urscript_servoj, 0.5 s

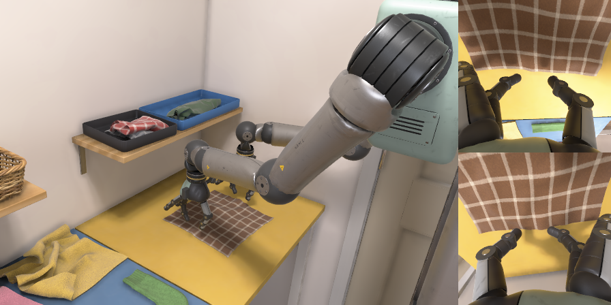R joints 18 2 2 69 -35 -87 42, 552 -224 852, -1 0 -100, 99 -17 -1, 44, tips 0 -32 145, 23 101 131, 0 30 147, -23 100 131. L joints 27 -9 -20 54 -10 -83 26, 574 26 854, -1 0 -100, -99 11 1, 45, tips 0 32 145, 23 -100 132, 0 -31 147, -23 -103 129. Torso joints 942. Base. Camera -24 854 1549, 47 -79 -41, -84 -54 8
servoj([0.3148, 0.0430, 0.0303, 1.2056, -0.6090, -1.5222, 0.7327]) # right
rq_move(167) # right
set_thumb([0.000, -0.032, 0.145]) # right
set_index([0.023, 0.101, 0.131]) # right
set_middle([0.000, 0.030, 0.147]) # right
set_ring([-0.023, 0.100, 0.131]) # right
servoj([0.4747, -0.1626, -0.3542, 0.9391, -0.1733, -1.4428, 0.4485]) # left
rq_move(164) # left
set_thumb([0.000, 0.032, 0.145]) # left
set_index([0.023, -0.100, 0.132]) # left
set_middle([0.000, -0.031, 0.147]) # left
set_ring([-0.023, -0.103, 0.129]) # left
set_torso([0.942])
set_base([0.000, 0.000, 0.0000])

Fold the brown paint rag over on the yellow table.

servoj([0.3434, 0.0815, -0.0188, 1.0994, -0.5922, -1.4277, 0.7089]) # right
set_thumb([0.000, -0.031, 0.145]) # right
set_index([0.023, 0.104, 0.128]) # right
set_middle([0.000, 0.030, 0.146]) # right
set_ring([-0.023, 0.103, 0.129]) # right
servoj([0.5155, -0.1822, -0.3752, 0.7964, -0.1517, -1.3420, 0.4462]) # left
set_index([0.023, -0.103, 0.128]) # left
set_middle([0.000, -0.030, 0.147]) # left
set_base([0.000, 0.000, 0.0001])
